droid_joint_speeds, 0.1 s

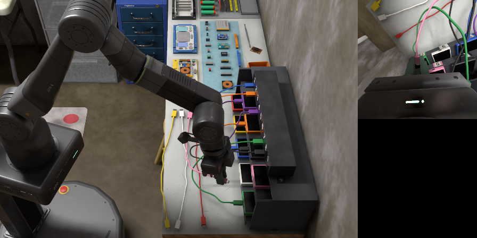R joints -11 44 76 -4 47 15, 665 40 148, 22 -1 -97, 4 100 0, 12. Torso joints 485. Camera 757 -610 1158, -21 62 -76, 95 32 0

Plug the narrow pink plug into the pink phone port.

[-0.04, 0.19, -0.30, 0.22, 0.09, -0.82, 1.00, 0.000]
